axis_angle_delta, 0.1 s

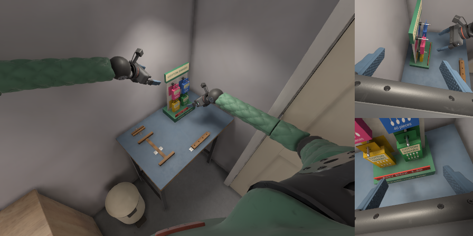R 828 -455 922, 66 23 -71, 33 -94 0, 110. L 828 -177 1209, 44 -65 -62, -89 -37 -25, 110. Base. Head -23 49. Camera 138 -35 1693, 60 -25 -76, -39 -92 0

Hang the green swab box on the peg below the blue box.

done
